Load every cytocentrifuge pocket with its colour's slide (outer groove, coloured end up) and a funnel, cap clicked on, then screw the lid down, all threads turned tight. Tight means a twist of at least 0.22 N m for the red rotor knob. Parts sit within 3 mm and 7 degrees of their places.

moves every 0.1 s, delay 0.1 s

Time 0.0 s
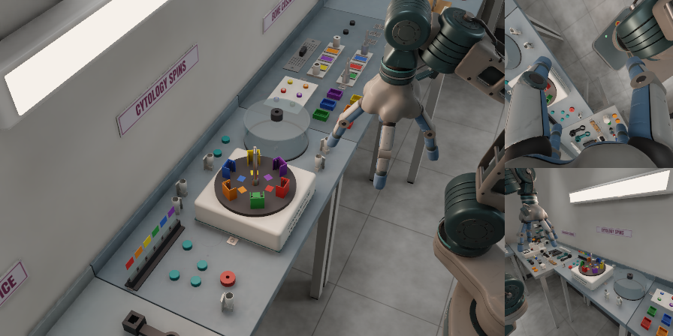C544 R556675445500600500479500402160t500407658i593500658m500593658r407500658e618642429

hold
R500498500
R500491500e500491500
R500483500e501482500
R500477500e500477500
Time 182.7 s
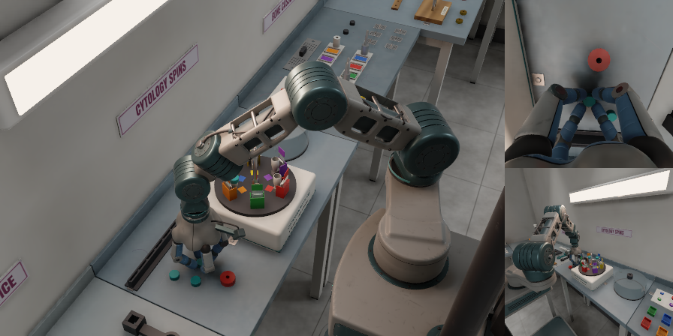C544 R465756441500600500408500461019t500482658i521500657m500520658r479500657e523649450

hold
hold
R502494502i509500499
R506485505
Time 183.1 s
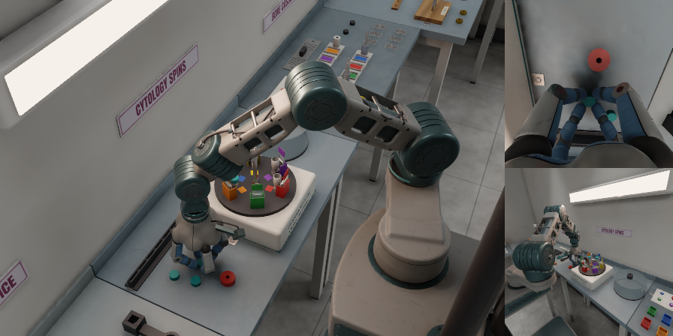C544 R465756441500600500408500461019t500482658i522500658m500520657r479500657e523649450

R513469512i510500499e522481506
R520453520i513500500e534473509
R527443527i514500501e541469511
R530440529500499499500
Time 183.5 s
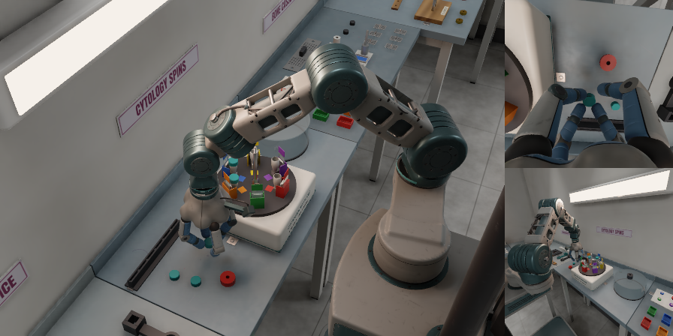C544 R472741447499600500408499461019t500482658i536500657m500520657r479500657e532641452

R531441530
R531445530
R531460530
R530477530
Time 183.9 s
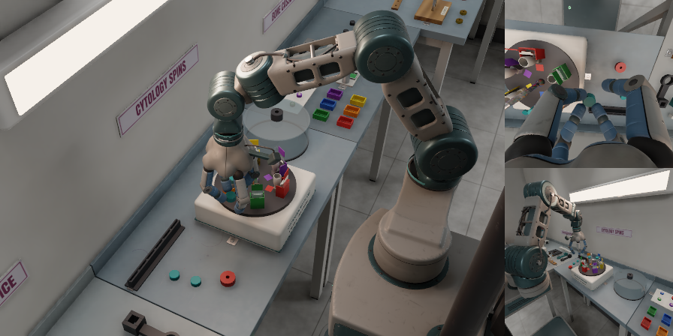C544 R484717459499600500408499460019t500482658i543500658m500520657r479500657e550628457

R528496528500499499500
R524509524
R516516516
R509516509
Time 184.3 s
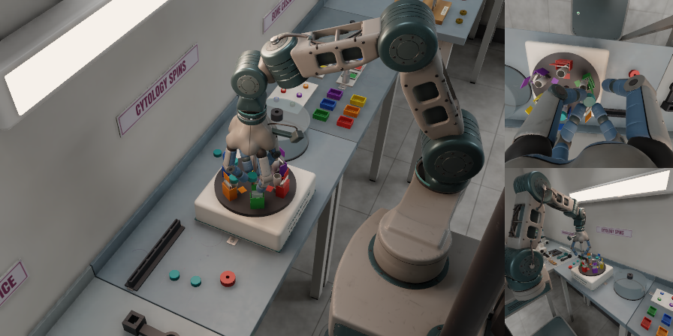C544 R495716471500600500409500459019t500482658i544500658m500520657r479500657e561624459

R503510504
hold
hold
hold
hold
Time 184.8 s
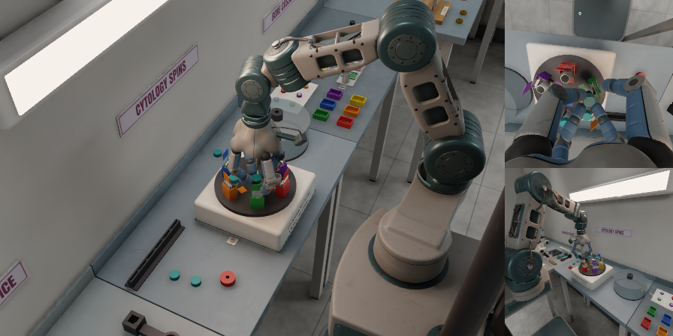C544 R497720472500600500409500459019t500482658i544500658m500520657r479500657e561625460

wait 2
R500505500e500504498
R501510500500501500500
R501513500
R500513500
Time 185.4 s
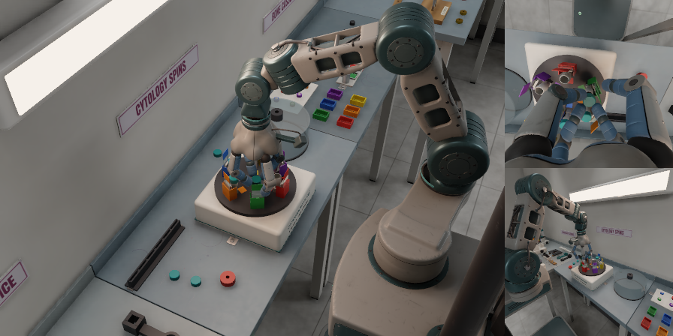C544 R497722472500600500408500460019t500482658i544500658m500520657r479500657e561626459

R500510500
R500506500
hold
hold
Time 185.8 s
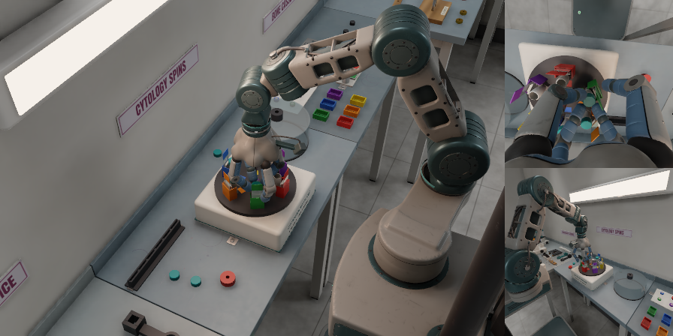C544 R497726472500600500408500460019t500482658i544500658m500520657r479500657e559627459

hold
R500501500t500490500m500505500r495500500
Rt500484499m500509500
Rt500487497m500510500
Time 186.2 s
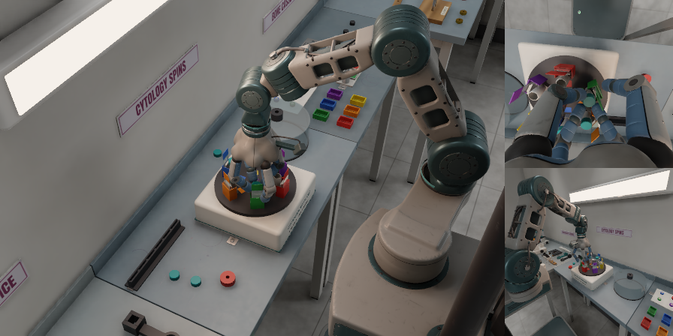C544 R497726472500600500408500460020t500481658i544500658m500520657r479500657e559627459

Rt500495500i501500500m500505500
Rt500503501m500499500
Rt500505502
Rt500505501i501500500
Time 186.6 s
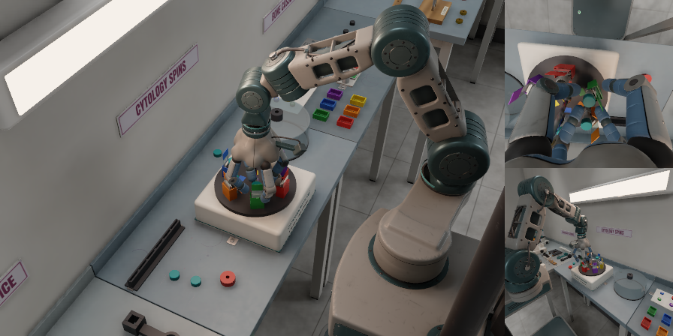C544 R497726472500600500408500460041t500469657i544500658m500528657r474500657e559627459

Rt500503500
hold
hold
R500494500
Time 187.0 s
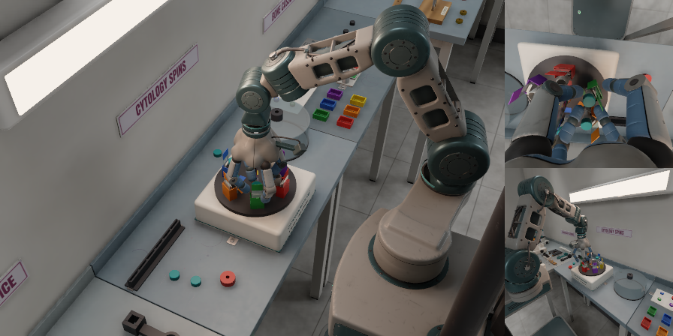C544 R497726472500600500408500460034t500474657i545500658m500526657r474500657e559627459

R500489500
R500489500
R500493500500499500500
hold
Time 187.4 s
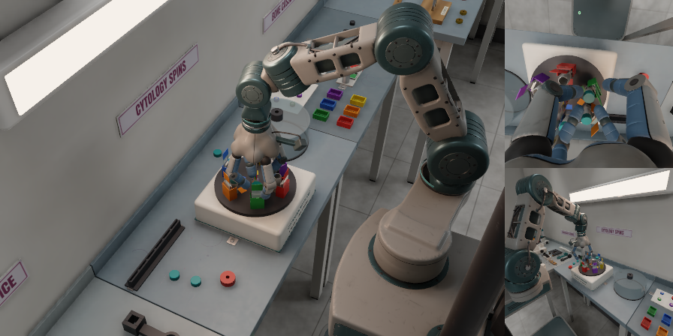C544 R497723472500600500408500460034t500474657i545500658m500526657r474500657e560626459

R500499500
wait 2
Rt500516500m500491501
hold
Rt500517498m500491501
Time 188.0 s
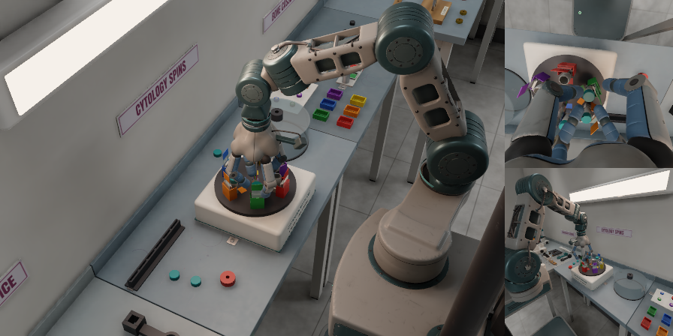C544 R497722472500600500409500459029t500477658i545500658m500525658r474500657e561626459

Rm500488498
Rm500487496
hold
hold
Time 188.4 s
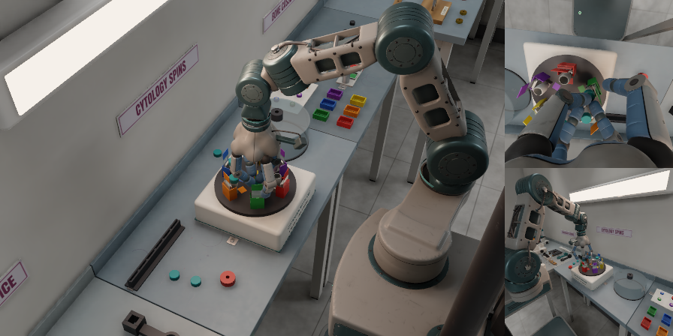C544 R497722472500600500409500459000t500493656i545500658m500511657r474500657e561626459

hold
hold
R500506500
R500512500500501500500
R500514500
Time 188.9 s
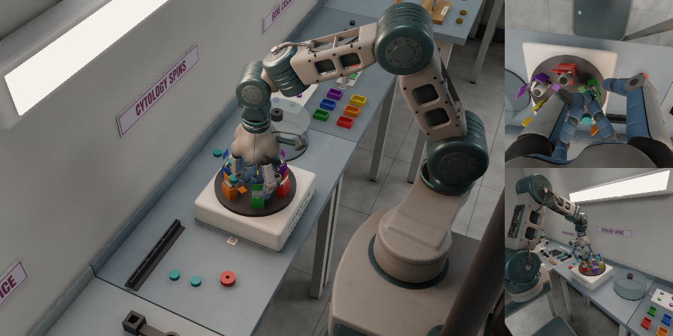C544 R497724472500600500409500460000t500493656i545500658m500509656r474500657e560626459

R500517499m500494498
R500517499t500502499m500491496
R500516500m500488495
R500509500t500504500m500487495
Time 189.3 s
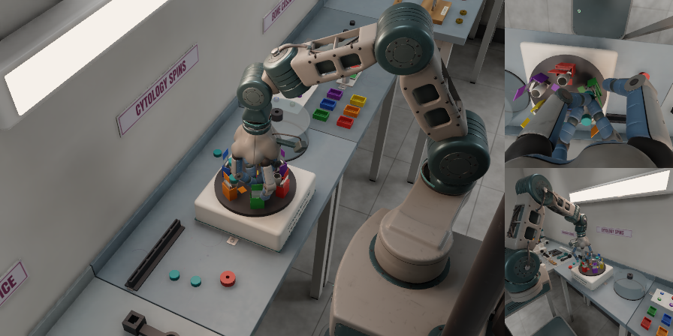C544 R497724472499600500408499460000t500493655i545500658m500507655r474500657e560626459

R501499500m500491497
R501488500t500502500m500496498
R501478500t500502499m500498498
R500477500t500502499
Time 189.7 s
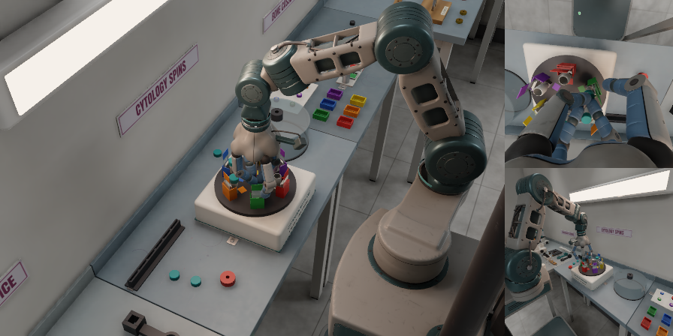C544 R497722472500600500408500460000t500492657i545500658m500507657r474500657e560625459

R500484500t500501499
R499492500m500497498
hold
hold
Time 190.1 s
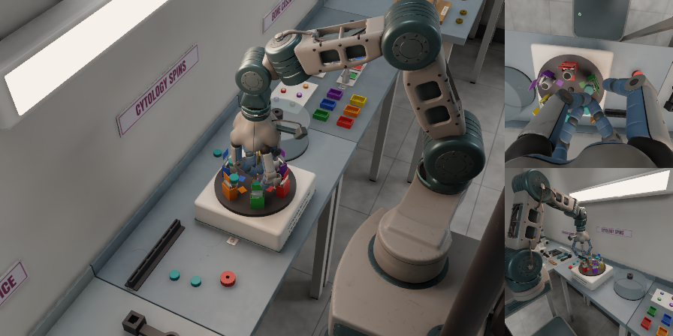C544 R497715472500600500408500460000t500492657i545500658m500508656r474500657e563624459

hold
R500500500
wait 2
R498494497t500481501i482500500m500519501r499500500
R494489493
R485489483500499500500m500516501e493503496
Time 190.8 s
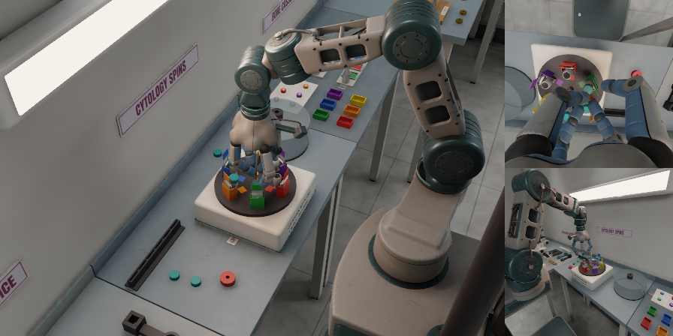C544 R496713471500600500408500460014t500483657i537500658m500516657r474500658e563623459

R477494473500498500500e484506494
R471506465500498500500e475509493
R468520461500498500500
R466537460500498500500
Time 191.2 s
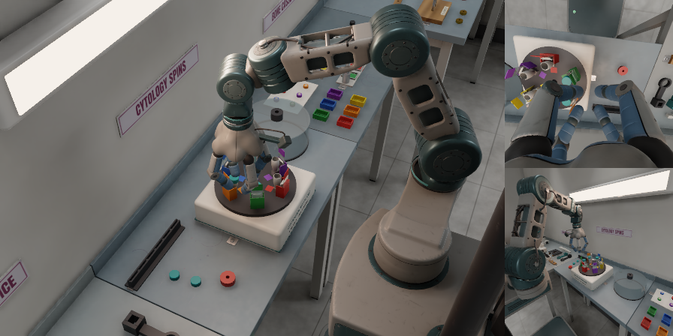C544 R486713459500600500409500458034t500473658i527500658m500527657r473500658e557625457

R466549460500497500500
R467555460
R467556460499498501500e456533484
R469554463499498501500
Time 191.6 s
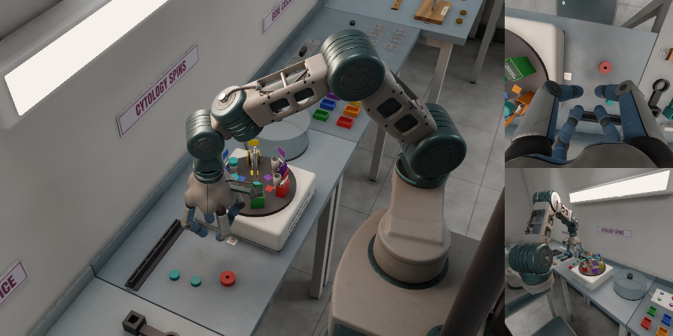C544 R472734442501600501411501455034t500473658i527500658m500527657r473500658e538634452

R474549468500498501500
R482535479
R490519489499499502500
R497507497
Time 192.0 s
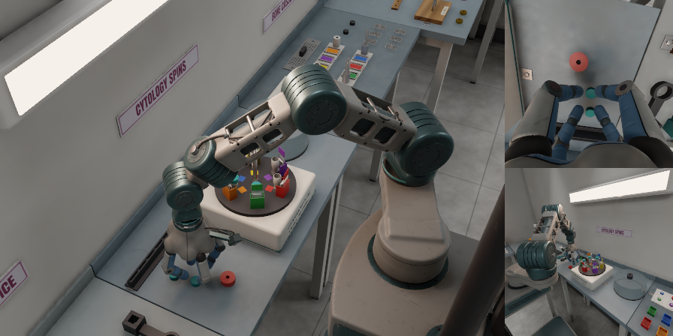C544 R463750431501600501412501453034t500473658i527500658m500527657r473500658e522647445

R499502500
R500501500500500500500
R500500500
hold
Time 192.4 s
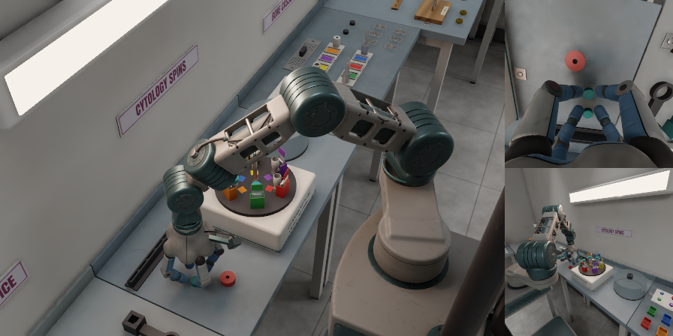C544 R462752430500600500412500453034t500473658i527500658m500527657r473500658e521648445

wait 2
R500505501
R500510501
R500513500
R500512500
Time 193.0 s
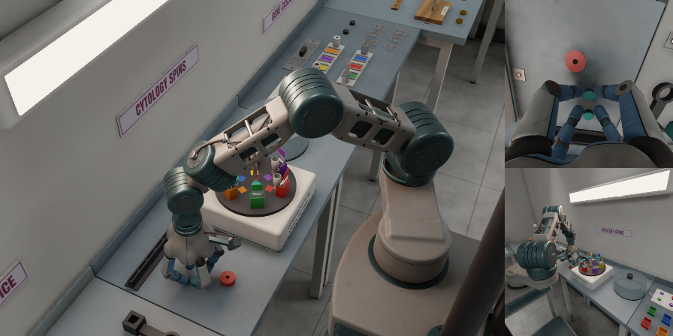C544 R462754430500600500412500453034t500473658i527500658m500527657r473500658e520649445

R501510500
R500507500
hold
R500502500
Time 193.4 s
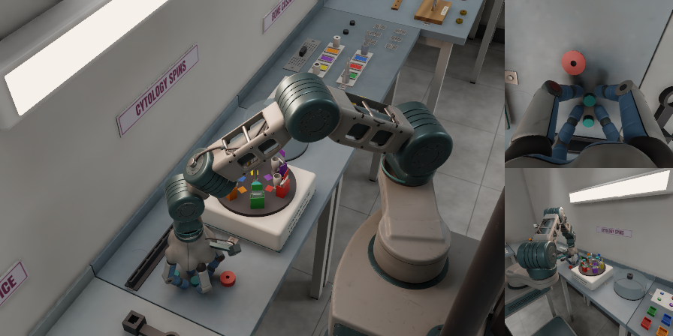C544 R462758430500600500412500453034t500473658i527500658m500527657r473500658e519651445

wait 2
Rt500505500i495500500m500495500r505500500
hold
Rt500505500i495500500r505500500
Rt500505500i495500500m500495500r505500500
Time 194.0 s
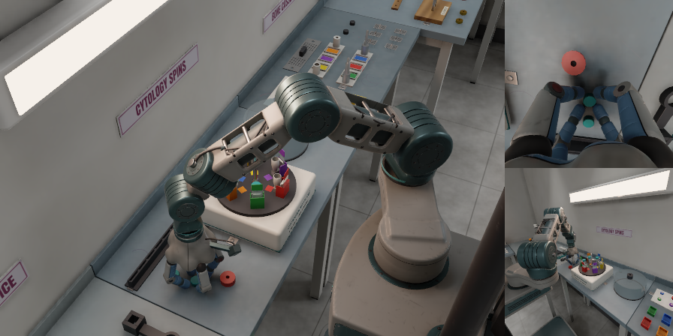C544 R462759430500600500412500453027t500477658i523500658m500523657r477500657e519651445

Rt500505500i495500500m500495500r505500500
Rt500505500i495500500m500495500r505500500
Rt500501500i499500500m500500499r502500500
Rt500503498i495500497m500495497r505500497
Rt500504498i494500497m500494497r506500497
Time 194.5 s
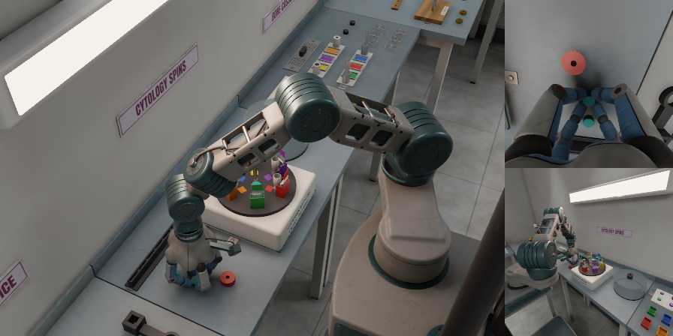C544 R462758430500600500412500453020t500481658i520500658m500520658r481500658e519651445

Rt500504498r505500497
R500501500
R500499500
R500496500
R500492500
R500492500e504500500
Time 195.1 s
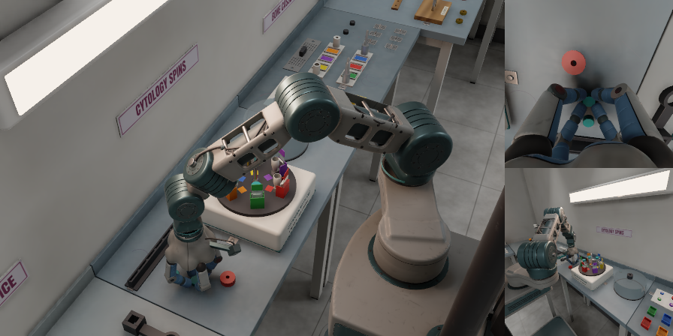C544 R462758430500600500412500453019t500481657i519500657m500519657r481500657e519651445

hold
hold
hold
Rt500503499i501500500r499500500
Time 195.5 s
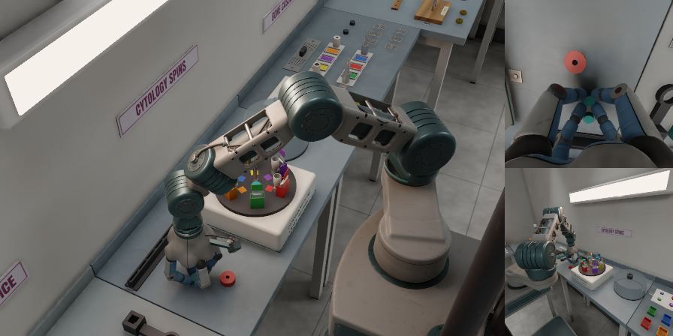C544 R462756430500600500412500453019t500481657i519500657m500519657r481500657e520651445

Rm500497499
Ri501500500r499500500
Ri501500500r499500500
Ri501500500
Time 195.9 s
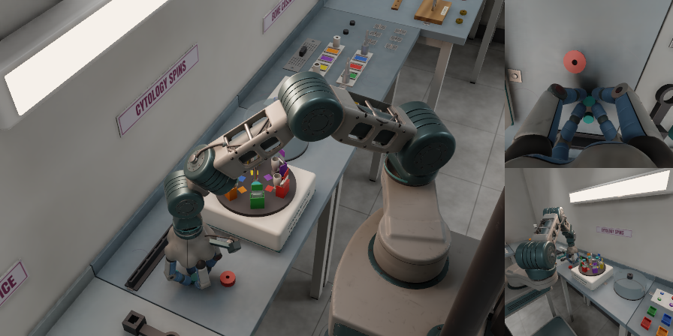C544 R462756430500600500412500453019t500482657i521500658m500520657r480500657e520651445

hold
Ri501500500m500496498
hold
hold
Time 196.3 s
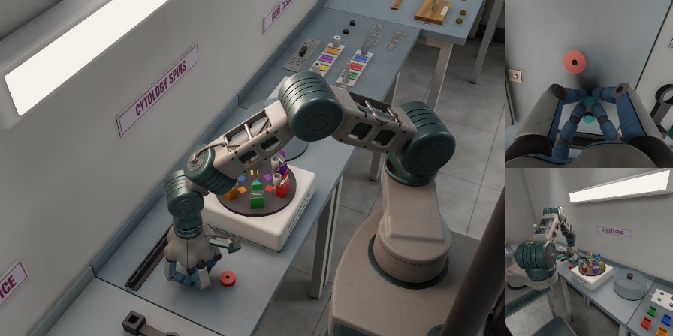C544 R462756430500600500412500453019t500482657i521500658m500520657r479500657e520651445

R502495502i509500499
R505488507
R512472516500498500500i510500499
R520457525501496500500i513500500
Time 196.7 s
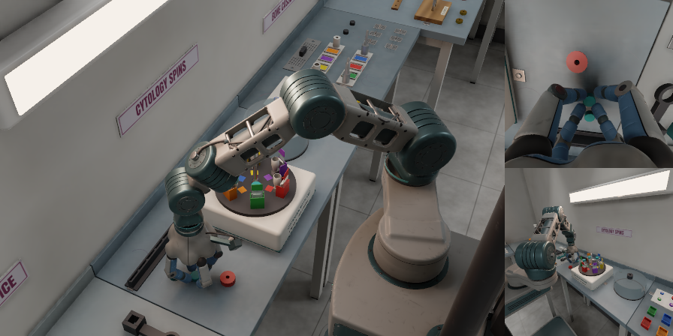C544 R463755431500600500412500453019t500482657i526500657m500520657r479500657e522649446

R528447531501496500500i514500501
R533444532500496499500i511500501
R536442532500495499500e549469513
R538442530500495499500
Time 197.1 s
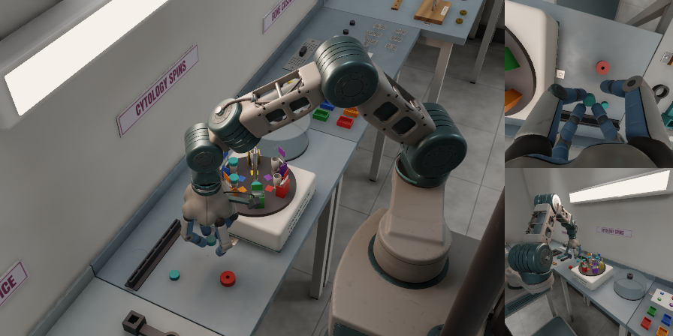C544 R474733443499600500415499448019t500482657i542500657m500520657r479500657e537635451

R540445529500495499500
R539451528500495499500
R539466529500495499500
R539482529500495499500
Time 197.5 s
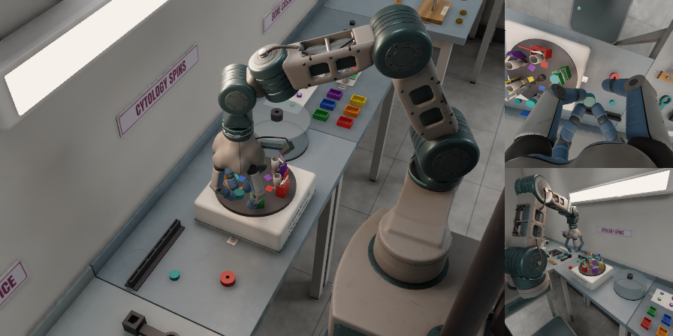C544 R490711456499600500419499442019t500482657i544500658m500520657r479500657e559623455

R536498532500495499500
R531511535501495499500
R523525536501495499500
R515534533500496499500e496507506
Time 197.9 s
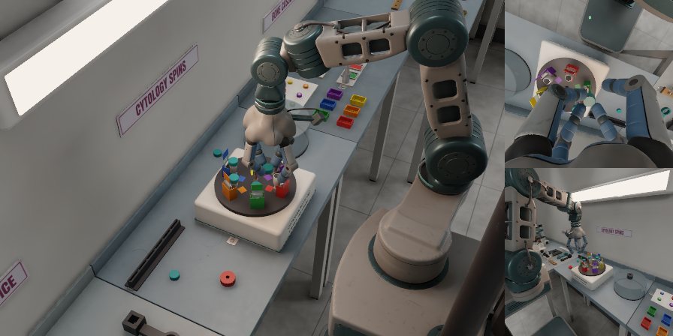C544 R505708469499600500423499436019t500482657i544500658m500520657r479500657e572620457

R508529524
R503517513501499500500
R500507505
hold
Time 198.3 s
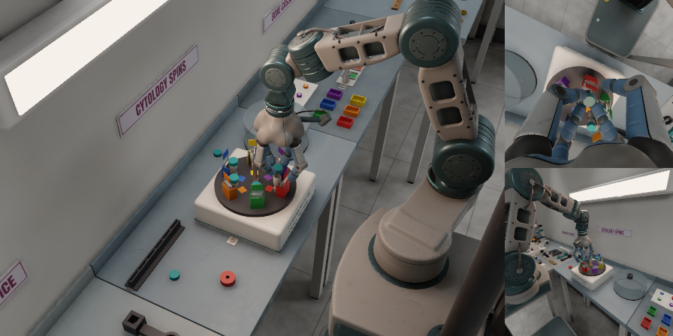C544 R509719480500600500426500433019t500482657i544500658m500520657r479500657e570622459

R500500500500500500500
hold
hold
hold
hold
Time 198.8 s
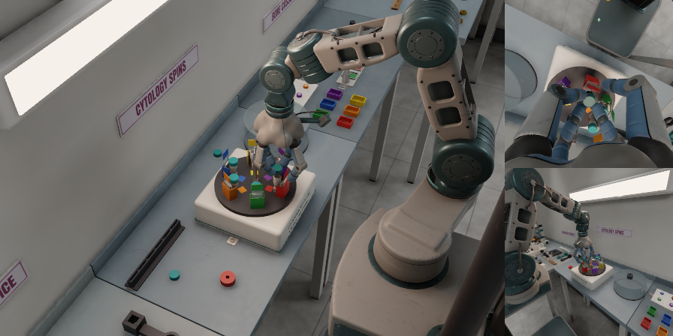C544 R509720480500600500426500432019t500482657i544500658m500520657r479500657e570622459

R499505500
R499510500
R500513500
R500513500
R500510500
